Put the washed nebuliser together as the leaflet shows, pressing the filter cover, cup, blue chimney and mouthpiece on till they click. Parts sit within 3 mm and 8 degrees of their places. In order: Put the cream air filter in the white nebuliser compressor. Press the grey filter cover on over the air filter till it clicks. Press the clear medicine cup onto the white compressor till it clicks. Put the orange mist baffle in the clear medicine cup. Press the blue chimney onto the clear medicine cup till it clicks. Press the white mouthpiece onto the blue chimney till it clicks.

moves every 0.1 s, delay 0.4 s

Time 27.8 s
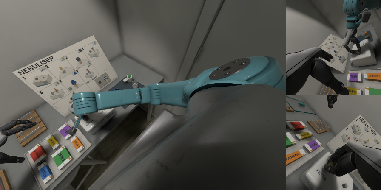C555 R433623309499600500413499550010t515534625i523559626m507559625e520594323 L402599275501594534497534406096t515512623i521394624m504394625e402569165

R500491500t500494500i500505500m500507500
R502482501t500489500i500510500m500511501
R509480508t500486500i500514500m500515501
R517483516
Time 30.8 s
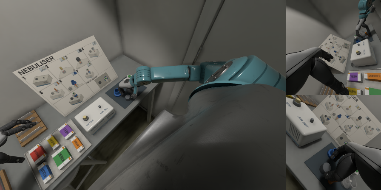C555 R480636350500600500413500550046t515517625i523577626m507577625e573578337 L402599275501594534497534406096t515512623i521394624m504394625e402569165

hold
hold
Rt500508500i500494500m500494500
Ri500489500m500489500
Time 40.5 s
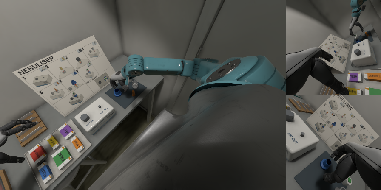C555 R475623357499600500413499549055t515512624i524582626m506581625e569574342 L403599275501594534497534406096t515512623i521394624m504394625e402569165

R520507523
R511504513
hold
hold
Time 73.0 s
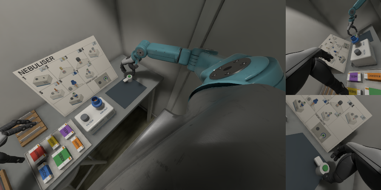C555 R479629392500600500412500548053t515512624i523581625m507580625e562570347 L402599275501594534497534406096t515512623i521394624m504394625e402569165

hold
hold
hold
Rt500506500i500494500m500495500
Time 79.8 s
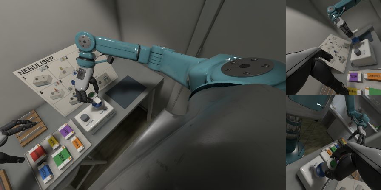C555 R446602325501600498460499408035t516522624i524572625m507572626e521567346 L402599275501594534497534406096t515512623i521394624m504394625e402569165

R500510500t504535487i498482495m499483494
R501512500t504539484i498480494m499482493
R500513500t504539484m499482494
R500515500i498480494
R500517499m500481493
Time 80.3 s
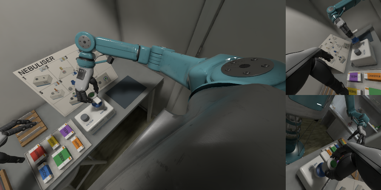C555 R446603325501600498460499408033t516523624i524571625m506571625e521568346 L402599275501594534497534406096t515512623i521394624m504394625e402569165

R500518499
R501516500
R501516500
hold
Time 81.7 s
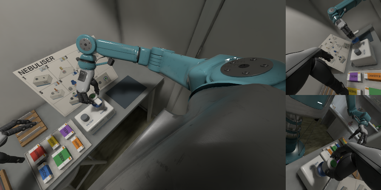C555 R446604325501600499460499408032t516524624i524571625m507571625e522568346 L403599275501594534497534406096t515512623i521394624m504394625e402569164

R500499500t500501500i500499500m500499500
R501500499t500499500i500501500m500501500
Rt500499500i500501500m501502500
R500500500t500499500i500502500
R500499500t500498500i500503500m500502500
R500493500t500491500i500509500m500509500
R500484500t500486500i500514500m500513500
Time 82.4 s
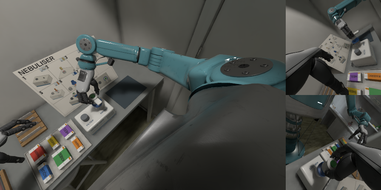C555 R446604325501600498460499408036t516522624i524572625m506573626e521569346 L402599275501594534497534406096t515512623i521394624m504394625e402569165

R501475501t500485500i500515500m500515500
R503470501i499509500m500508500
R514473505i499503500e510487509
R527479510e523489512
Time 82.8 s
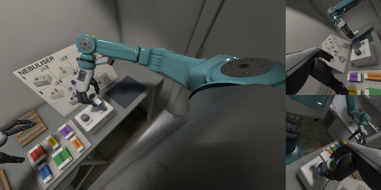C555 R446602325501600498460499408047t516517624i524578625m507578626e521567346 L402599275501594534497534406096t515512623i521394624m504394625e402569165

R534485513
R533489512
R527493510
R521495508
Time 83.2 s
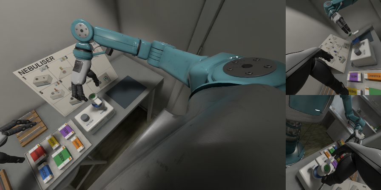C555 R450591327501600499460499408070t516504624i524590625m507589626e526562350 L403600275501594534497534406096t515512623i521394624m504394625e402569165

R512497505
R504499501
hold
hold
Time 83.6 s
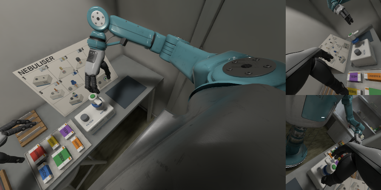C555 R463586332501600499460499408071t516504624i524590625m507589626e536561353 L402599275501594534497534406096t515512623i521394624m504394625e402569165

hold
hold
hold
hold
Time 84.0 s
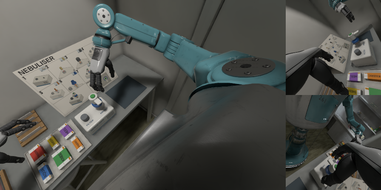C555 R465586332501600498460499408071t516504624i524590625m507589626e537561353 L402599275501594534497534406096t515512623i521394624m504394625e402569165

hold
hold
hold
hold
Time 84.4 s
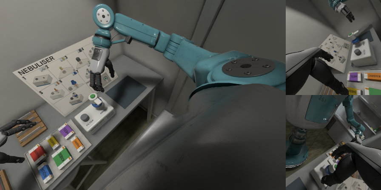C555 R465586332501600498460499408071t516504624i524590625m507589626e537561353 L402599275501594534497534406096t515512623i521394624m504394625e402569165

hold
hold
hold
hold
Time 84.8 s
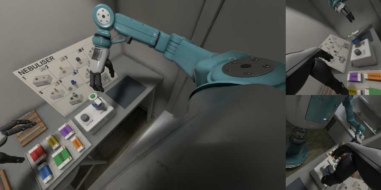C555 R465586332501600498460499408071t516504624i524590625m507589626e537561353 L402599275501594534497534406096t515512623i521394624m504394625e402569165

done
